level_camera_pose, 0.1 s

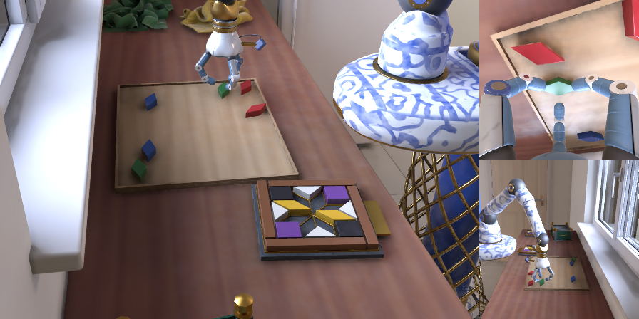R -24 636 1343, 0 100 0, -57 0 -82, 44, tips 0 -30 133, 26 15 132, -26 15 132. Base. Camera 667, 1 54 84, 100 -3 0
R494659586500600500443500418044t500500500i500500500m500500500 B500500500

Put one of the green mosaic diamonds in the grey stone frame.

R494660586500600500443500418042t500502500i498499500m502498500
